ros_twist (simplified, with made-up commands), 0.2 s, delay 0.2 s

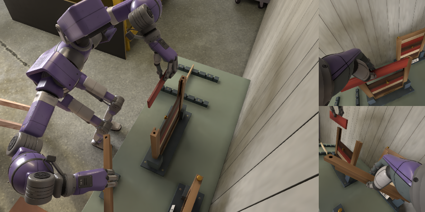R 473 -500 1028, 14 31 -94, 89 39 26, 18, tips 16 29 125, 22 62 126, 4 62 125, -13 64 121. L 547 -112 1150, 6 -33 -94, -99 12 -11, 3, tips 15 -38 125, 21 -56 126, 5 -56 126, -13 -57 122. Base. Camera 713 -639 1818, -17 50 -85, 95 32 0

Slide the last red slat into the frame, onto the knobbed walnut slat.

right_twist: {linear: {x: 0.000, y: 0.000, z: 0.000}, angular: {x: 0.00, y: 0.00, z: 0.00}}
right_gripper: {position: 0.003}
right_thumb: {thumb_x: 0.000, thumb_y: 0.000, thumb_z: 0.000}
right_index: {index_x: 0.000, index_y: 0.000, index_z: 0.000}
right_middle: {middle_x: 0.000, middle_y: 0.000, middle_z: 0.000}
right_ring: {ring_x: 0.000, ring_y: 0.000, ring_z: 0.000}
left_twist: {linear: {x: 0.073, y: -0.092, z: -0.047}, angular: {x: 0.00, y: 0.00, z: 0.00}}
left_gripper: {position: 0.000}
left_thumb: {thumb_x: 0.000, thumb_y: 0.000, thumb_z: 0.000}
left_index: {index_x: 0.000, index_y: 0.000, index_z: 0.000}
left_middle: {middle_x: 0.000, middle_y: 0.000, middle_z: 0.000}
left_ring: {ring_x: 0.000, ring_y: 0.000, ring_z: 0.000}
cmd_vel: {linear: {x: 0.000, y: 0.000}, angular: {z: 0.00}}
